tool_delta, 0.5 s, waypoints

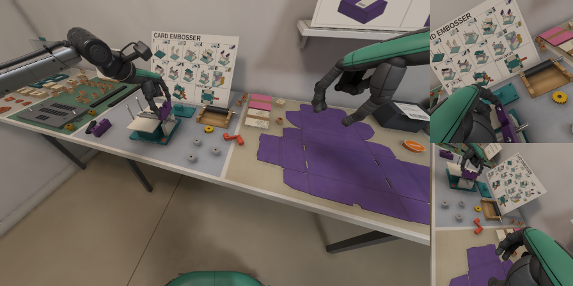R 227 155 232, 0 100 0, -49 0 87, 36, tips 15 21 124, 24 72 125, 6 72 125, -10 41 66, -21 39 60. L -176 262 431, 19 98 -3, -21 1 -98, 47, tips 15 -6 124, 15 -91 126, 6 -45 62, -10 -43 56, -22 -42 51. Base. Head 0 32. Camera 388, 0 72 69, 100 0 0

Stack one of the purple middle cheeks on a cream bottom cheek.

R500500500t500500500i500500500m500500500r500500499l500500500 L496501521500500500485t502475498i501525499m500500500r500500500l500500500 B500500500 E501500
